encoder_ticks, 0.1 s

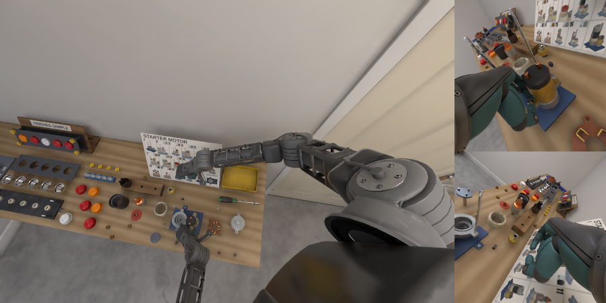R joints 29 30 -63 77 40 -33 4, 519 -109 173, 0 1 -100, 77 63 0, 5, tips 18 32 106, 18 62 108, 6 43 74, -10 40 66. L joints 0 17 -57 78 -32 -47 94, 353 57 67, 4 -15 -99, -98 -20 0, 7, tips 19 -31 107, 18 -62 108, 7 -45 63, -10 -43 56. Torso joints 745. Base. Camera 200 -46 1027, 28 -32 -90, -75 -66 0
2377,2393,1336,2921,2502,1672,2097,5,18,32,106,18,62,108,6,43,74,-10,40,66,2049,2242,1399,2930,1680,1509,3112,7,19,-31,107,18,-62,108,7,-45,63,-10,-43,56,745,0,0,2048

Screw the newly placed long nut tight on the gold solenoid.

2377,2394,1336,2921,2502,1672,2097,5,18,32,107,18,62,108,6,43,74,-10,40,66,2049,2242,1399,2930,1680,1510,3112,5,18,-32,107,17,-62,108,7,-43,70,-10,-41,62,745,0,0,2048
